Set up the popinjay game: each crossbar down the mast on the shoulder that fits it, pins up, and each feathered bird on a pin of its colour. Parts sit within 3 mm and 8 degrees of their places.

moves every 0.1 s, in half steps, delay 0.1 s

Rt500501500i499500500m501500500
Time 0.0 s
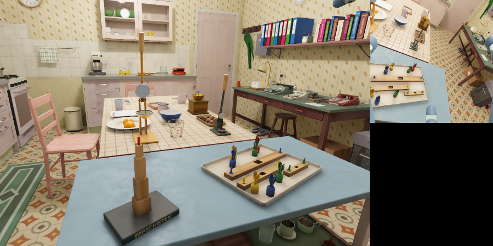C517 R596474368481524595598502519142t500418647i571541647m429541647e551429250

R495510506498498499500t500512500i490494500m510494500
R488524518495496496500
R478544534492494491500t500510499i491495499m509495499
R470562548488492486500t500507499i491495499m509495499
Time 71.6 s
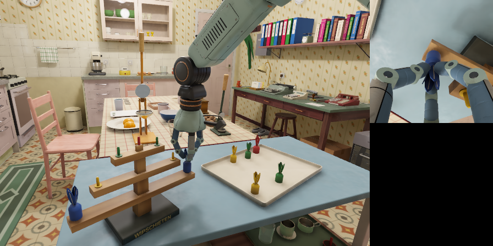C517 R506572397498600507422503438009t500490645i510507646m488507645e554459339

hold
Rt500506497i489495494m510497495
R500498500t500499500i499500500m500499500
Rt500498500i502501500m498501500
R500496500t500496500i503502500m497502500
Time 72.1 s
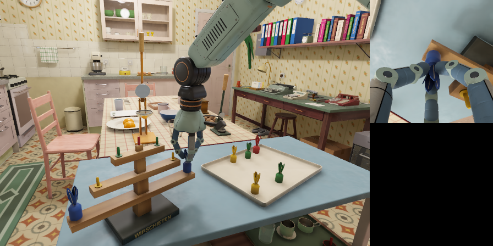C517 R506572397498600508422503438012t500488646i512508647m487508646e554459339

Rt500489500i509505499m491505500
Rt500486501i512506500m489507501
Ri509504500m493504501
hold
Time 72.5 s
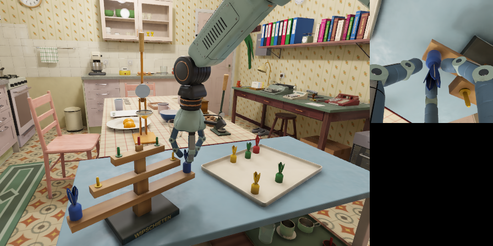C517 R506571397498600508422503438034t500476646i521513646m478513646e554459338

R500498500t500496500i503502500m498501500
R498482499m498501500
R496464499
R494450498i501500500
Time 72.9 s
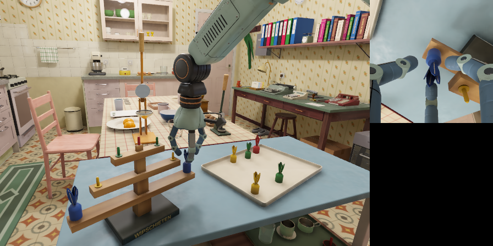C517 R505569397498600508422503438042t500471646i525515646m475514647e554458338

R496444499500502503500
R507440511505514509500
R521442525512526514500
R542470544517538521500
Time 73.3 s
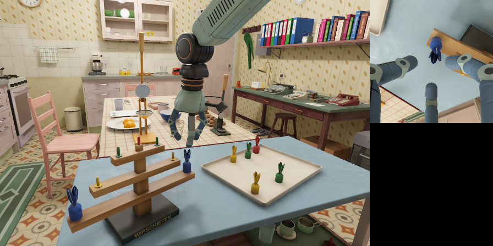C517 R506556399494599511417501444043t500471646i526515646m475515647e558453334

R556500558520546526500
R564516564518550529500
R563520563516550531500
R562524560515552530500
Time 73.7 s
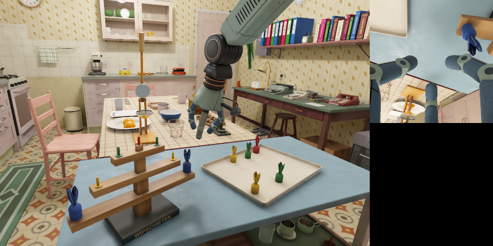C517 R518556411482594528404489475043t500471646i526515646m475515647e566448333

R561526558510554529500
R560528560503554528500
R560528563498554529500
R561528564492556527500
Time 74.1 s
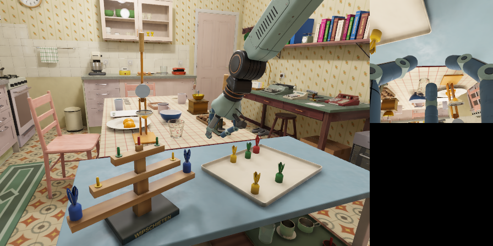C517 R530562425476588541406468513043t500471646i526515646m475515647e571450337

R563530565486556524500
R565534567480554522500
R565538569477552520500
R562542567478548515500
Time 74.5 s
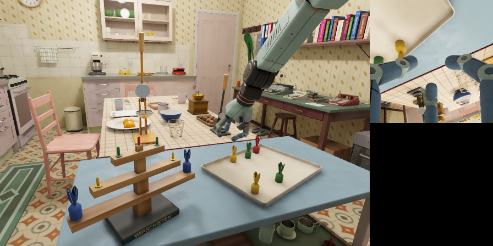C517 R544569439477589540427457553043t500471646i526515646m475515647e576457347

R558544562477544513500
R544542545483532509500
R526538526491520505500
R510522510
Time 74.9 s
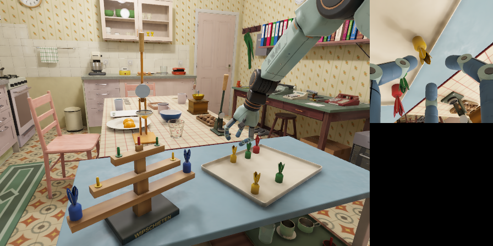C517 R555578450480593532449462577043t500471646i526515646m475515647e579470358

R503508502500502500500
R500500500
hold
R498502499
R497514500
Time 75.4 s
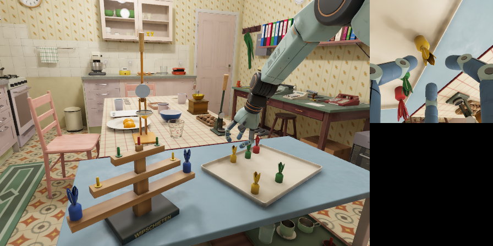C517 R556580451480593532451462579043t500471646i526515646m475515647e580473360

R496530505
R496544505
R496550505
R496554505
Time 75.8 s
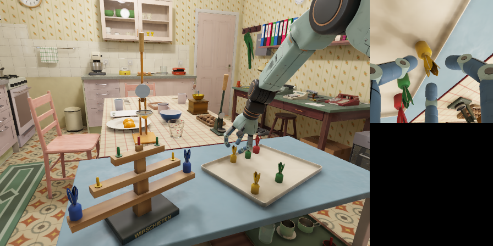C517 R555587452480593532451463579043t500471646i526515646m475515647e579476362

R498550506500500500500t500504500i496498500m505497500
R499542504
R499530502t500504500i496498500m505497500
R500518500t500504500i496498500m505497500
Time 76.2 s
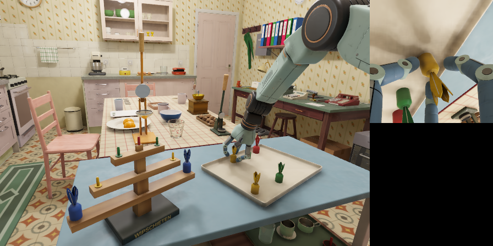C517 R555597453480593532451463579035t500474646i523513646m479512647e578484366

R500508500t500504500i496498500m505497500
R500504500t500504500i496498500m505497499
Rt500504500i496498500m505497499
R500502500t500504500i496498500m505497500
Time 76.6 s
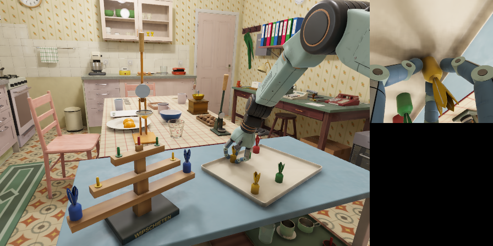C517 R555599453480593532451463579025t500479646i518511646m484510647e578485367

Rt500502500i497498499m503498499
Rt500507497i490494495m510494495
Rt500512494i483490490m517490489
R500498500t500514493i481489489m518489488
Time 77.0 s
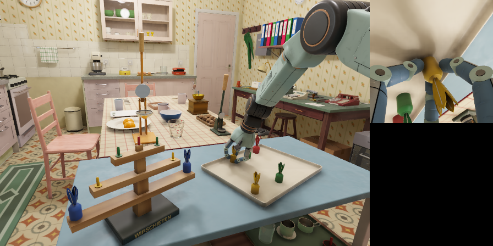C517 R555599453480593532451463579021t500481646i517510646m485509647e578486367

R500482500t500509496i488494494m512493493
R497462498
R487442484503496500500
R476432469506492499500m512494494
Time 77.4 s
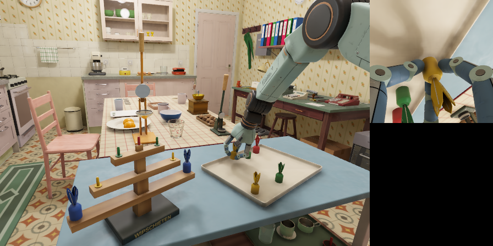C517 R554594452480593532451462578020t500481646i517509646m486508646e578483365

R461432449507490501500
R451438433506488502500
R447446425506486502500
R444452422507486501500i487494494m513493493
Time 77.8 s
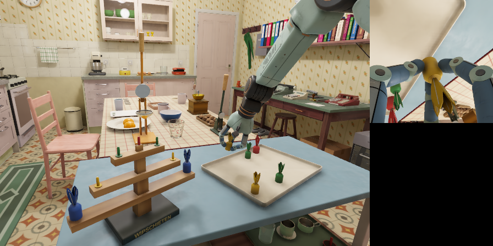C517 R545579440477591535445458572020t500481646i517509646m486508646e576467356

R443454421507484501500t500511495i485493493m515492492
R443454421506484502500t500512494i483492491m517491490
R443456421506482502500t500511495i485493493m515492492
R444458420504482501500t500512494i483492491m516491491
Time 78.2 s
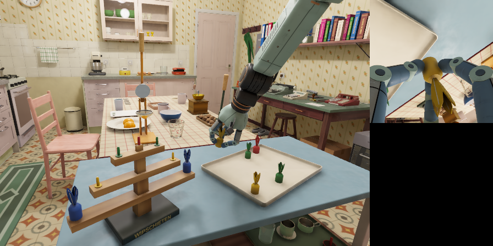C517 R533569423472588538438453563020t500481646i517509646m486508646e573454343

R442460418504482501500t500511495i485493493m515492492
R441460420503482500500t500509496i487494494m513493493
R440458422500480500500t500508496i488495494m512494494
R438458423500480500500t500510495i486494493m514493492
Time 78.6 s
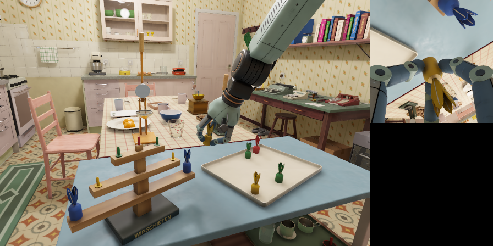C517 R520560405467587537430451552020t500481646i517509646m486508646e572445331

R436460423498480499500t500512494i484493492m516492491
R434460422497480498500t500513494i482492491m518491490
R432460425494480498500t500511495i484493492m516492491
R432462428492480497500t500513494i482492491m517491490
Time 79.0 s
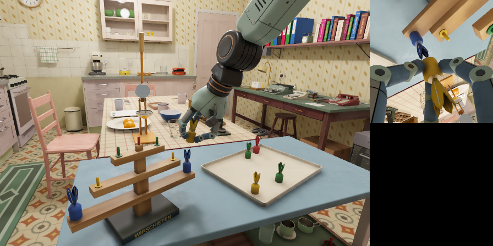C517 R506551388463588531422453541020t500481646i516509646m486508646e571439320

R426462429492480494500
R425462430492480494500
R424464435491480493500m518491490
R419468435491480493500
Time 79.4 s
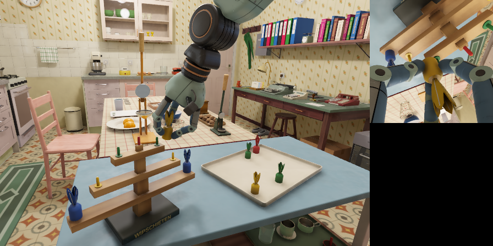C517 R491543373463591520415458532020t500482645i516510646m486508646e569437315

R414476437492482491500t500510495i485493492m515492492
R412488440490482490500t500512494i483492491m517491490
R409510448492484491500t500508496i487495494m512494493
R413534459493484492500t500509496i487494494m513494493
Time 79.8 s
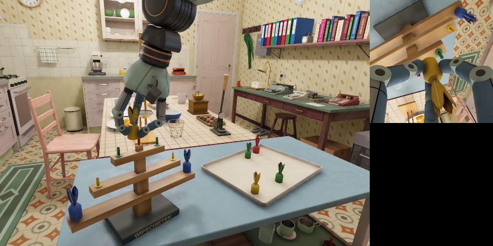C517 R472539359469594510408467522020t500482645i516510646m486508646e561440314

R426556474495486491500
R440570486496488492500t500508496i488495494
R460562496498492496500
R477546500498494499500t500510495i486494493m515493492
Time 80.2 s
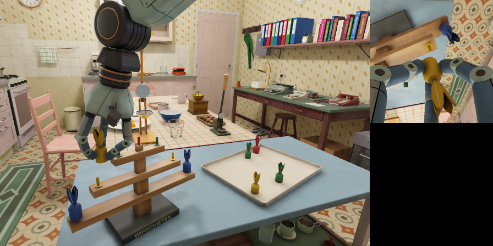C517 R457552354475597504404474514021t500481646i516510646m485508646e545451318

R492524501498498499500t500508497i487495495m513494494
R497508500500500500500
Ri487495494
Rt500508496i487494494
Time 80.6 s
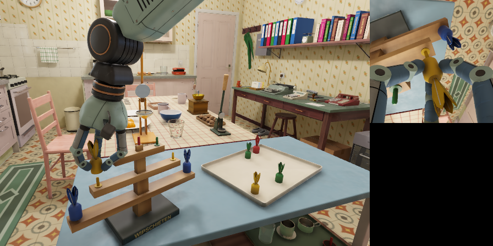C517 R455556354475597503404475513021t500481646i516510646m485509646e540455319

hold
R499504502501500506500
R499510502503500510500
R502516501502502507500
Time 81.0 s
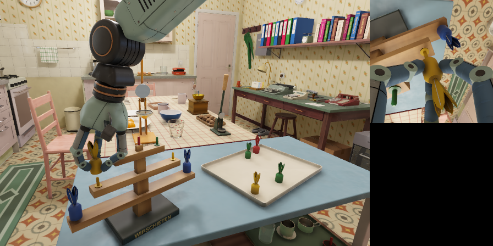C517 R455557354473596504405472513021t500481645i516510646m485509646e541455319

R501522498
R500524500
R500522500
R500522500
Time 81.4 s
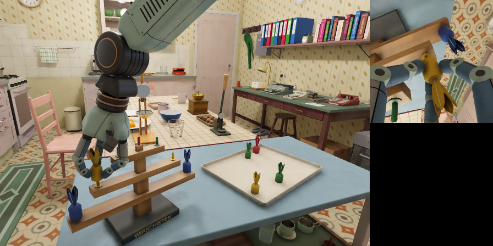C517 R455561354471596504405470513021t500481645i516510646m485509646e540455320

R500520500
R499512502
hold
R500500500
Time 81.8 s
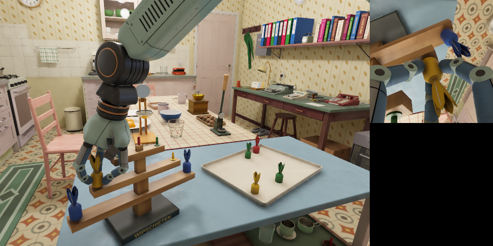C517 R455565354471596504405470513021t500481645i516510646m485509646e539457321

hold
Rt500506497i490496495m510496495
R500498500t500502500i497498499m504498499
Rt500499500i501500500m499500500
R500498500t500497500i503502500m497502500
R500498500t500495500i504503500m496503500
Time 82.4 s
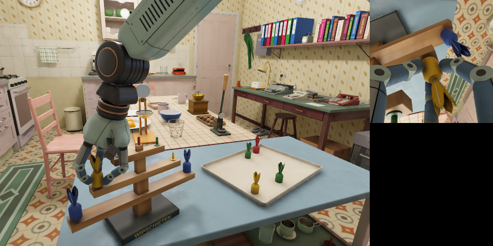C517 R455565354471596504405470513024t500480646i518510646m484509647e539457321

Rt500491500i508505500m490506500
R500498500t500493500i506503500m492505500
Rt500496500
Rm498501500
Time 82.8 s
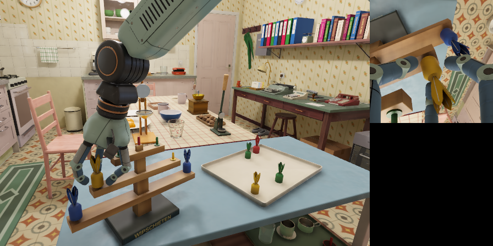C517 R455564354471596504405470513041t500471646i525514646m476514646e539457321

R503498500
R511486496
R520474491
R527462486
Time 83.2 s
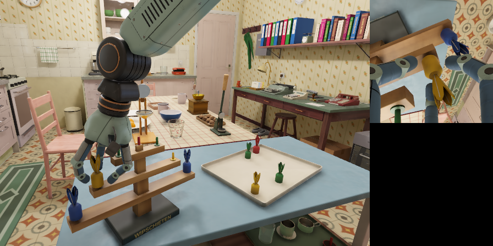C517 R456562354471595504405470513043t500471646i525515646m475515646e540456320

R531454484500498500500
R545446482502496501500
R561444484504494501500
R582458503509490502500
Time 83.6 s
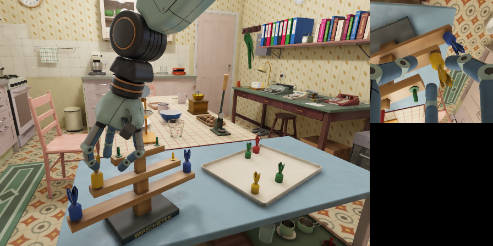C517 R465552350470595505406469511043t500471646i525515646m475515646e549447316

R595482525513488500500
R601504540516486500500
R598518544517484498500
R595524547518484494500
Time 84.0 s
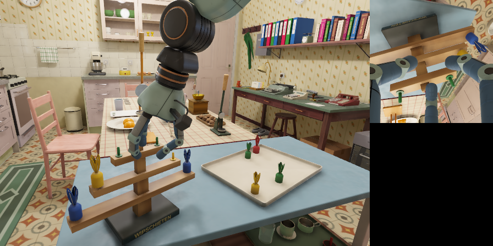C517 R485549356468594512405468499043t500471646i525515646m475515646e564438313

R594528549517484491500
R591532552516482490500
R590534554514482486500
R590532554511482483500
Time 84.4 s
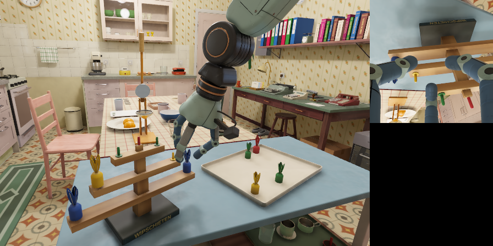C517 R506555367471594519405474482043t500471646i525515646m475515646e571436313

R589532552508482481500
R591534556503482480500
R591536556500482477500
R589536555497482478500
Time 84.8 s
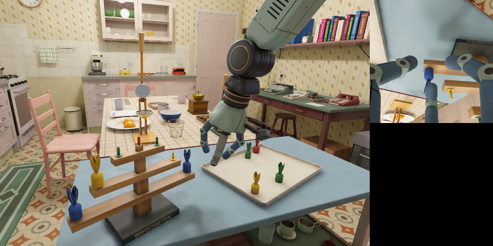C517 R526562379481596519406488468043t500471646i525515646m475515646e573438319

R587536554493482479500
R587538554489482481500
R587540554488482483500
R581544552488484486500
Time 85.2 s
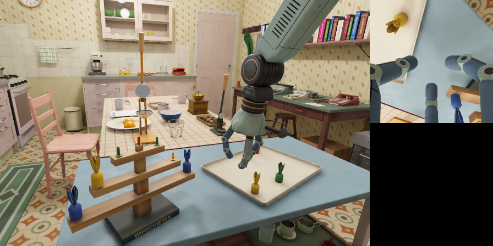C517 R545571390493599511411498455043t500471646i525515646m475515646e574443329

R574546546490488487500
R552544531492492491500
R529538518495494496500
R512522507
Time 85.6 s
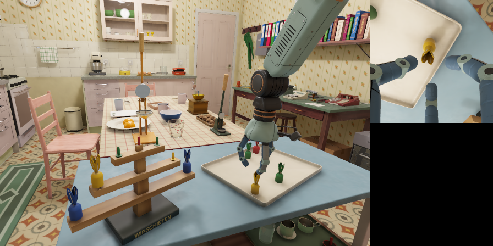C517 R559580399499600503415501448043t500471646i525515646m475515646e576451341

R503508502
hold
hold
R500514497500500497500
R500530497
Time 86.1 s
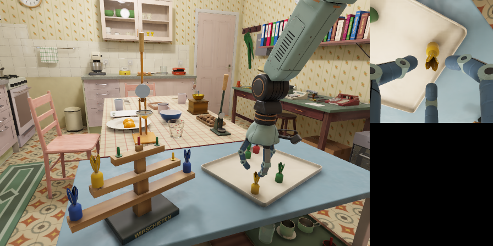C517 R560582399499600503415501447043t500471646i525515646m475515646e576453343

R498542499501502498500
R500548500
R500550500500500500500
R500550500t500504500i496498500m504498500
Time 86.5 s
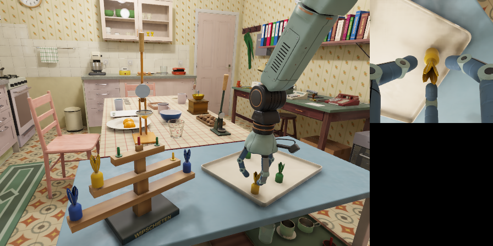C517 R560590399501600504415503448043t500471646i525515646m475515646e575458347

R500540500
R500530500m504497500
R500514500t500504500i496498500m504497500
Ri497498500m504497500
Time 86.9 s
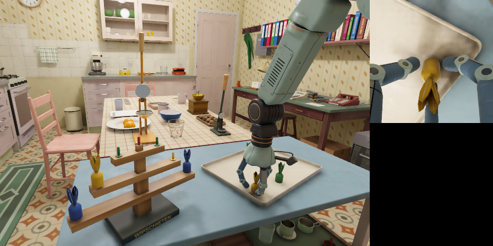C517 R560599399501600503415502447035t500474646i522513646m478513646e573463352

R500500500t500504500i497498500m504498500
Rt500504500i496498500m504498500
Ri496498500m504498500
Rt500504500i496498500m504498500
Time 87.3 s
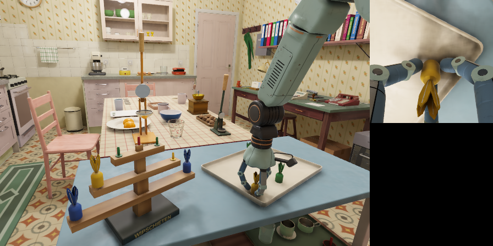C517 R560600399501600503415502447025t500479646i518511646m483510647e573464352

Rt500499500i496498500m500499500
Rt500503499i496497498m505497497
R500498500t500509496i489494494m512493493
R500482500t500513494i485491491m517491490
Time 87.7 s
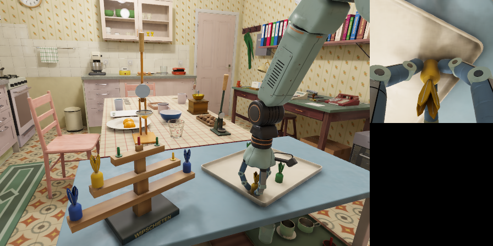C517 R560600399501600503415502447022t500480646i515509647m484509647e573464352

R497464500502500501500t500510495i489494493m513493493
R481446495510500503500i489494494
R461436492518500506500m512492494
R440432488523498510500t500509496
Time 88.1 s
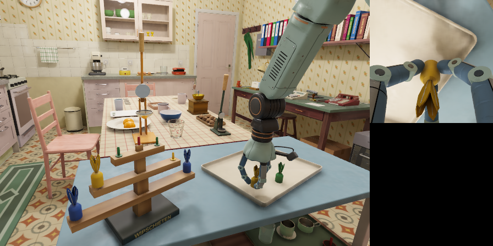C517 R558593399500600507415503448020t500481646i515509645m485509646e574458348

R426434484524496511500
R418436484523496513500
R416438484520498513500
R413440484511498512500t500510496i489493494m513491493
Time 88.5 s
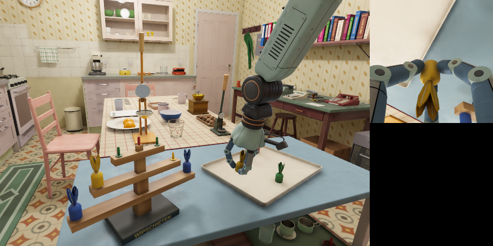C517 R543578396491597524416506447020t500481646i514509645m485509646e572448335

R413442484504496508500
R413444487495496503500t500511495i488492493m514491492
R416448490488498498500t500512495i487492493m515491492
R422454489484498495500
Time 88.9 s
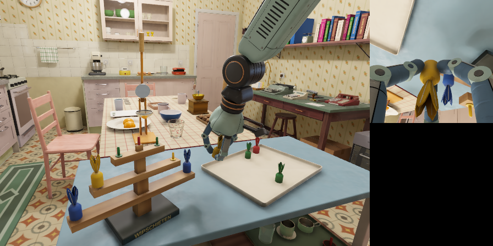C517 R524565393486595528416503445020t500481646i515508645m485509646e569443327

R427460488481498492500t500513494i485491492m517490491
R431466491480498489500t500514493i484491491m517489490
R432474492482498488500
R435482492483498489500
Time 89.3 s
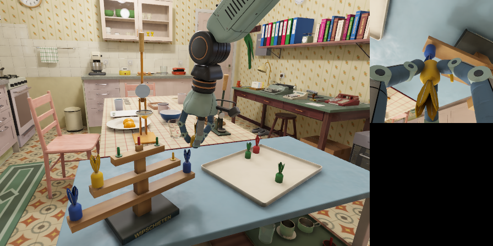C517 R508556391492599515417501444019t500481646i515508645m485509646e562446328

R438492492485500490500
R457512494491500493500
R474526497494500495500
R490520500
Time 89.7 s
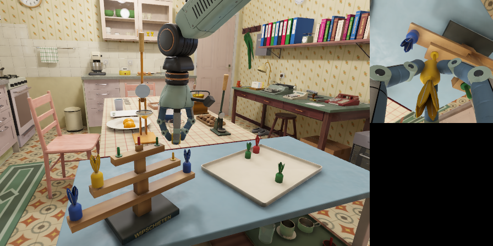C517 R496555389499600504418502443019t500481646i514508645m485509646e553454332

R497508500498500499500
hold
hold
R501506498503498500500
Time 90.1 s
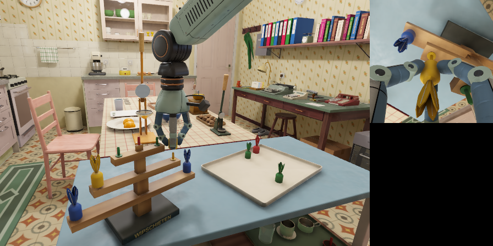C517 R494558388501600502418502443019t500481646i514508645m485509646e550457333

R501514498504498501500
R500518500m517488490
R500520500
R500520500
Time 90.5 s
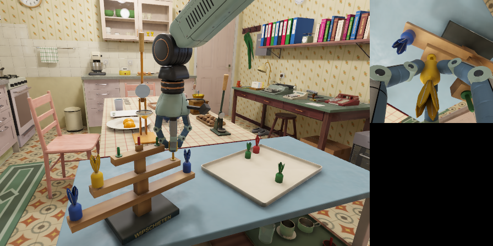C517 R495560388501600504418503443019t500481646i514508645m485509646e550457333

R500520500501500498500
R500520500
R500518500
R500510500
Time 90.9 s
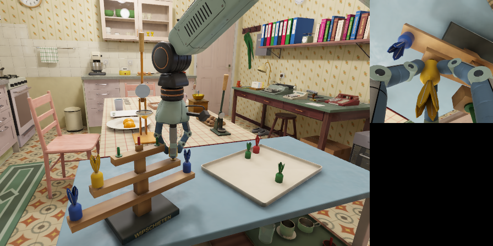C517 R495565388501600505418504443019t500481646i514508645m485509646e549458334

hold
hold
Rt500511495i488493494m513490493
R500498500t500504498i496498498m504497498
Rt500499500i501500500m499501500
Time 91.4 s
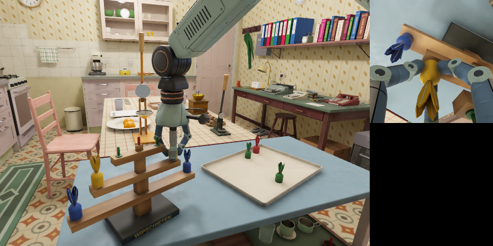C517 R495566388501600505418504443019t500481646i514508645m485509646e549459334

R500498500t500497500i503501500m498502500
R500498500t500495500i504502500m496502500
Rt500490500i510506500m490505499
Rt500493501i508505501m492505500
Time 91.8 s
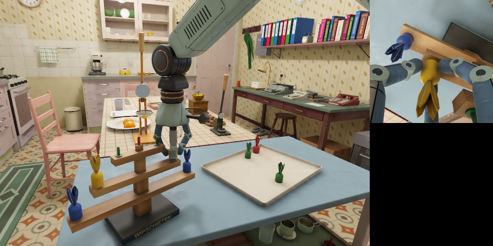C517 R495565388501600505418504443026t500478646i517510646m482510647e549459334

Rm495503500
R500498500t500497500i504502500m496502500
R500482500i503502500
R500466500t500498500m498501500
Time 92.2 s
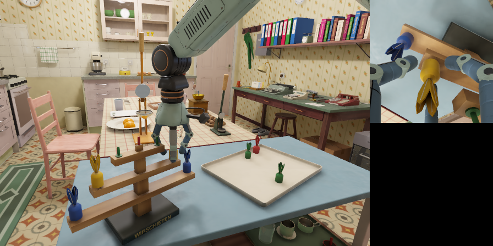C517 R495565388501600505418504443043t500470647i525515646m474515646e549459334

R500454500
R502448501500502500500
R508436506502508504500
R520436516507514508500
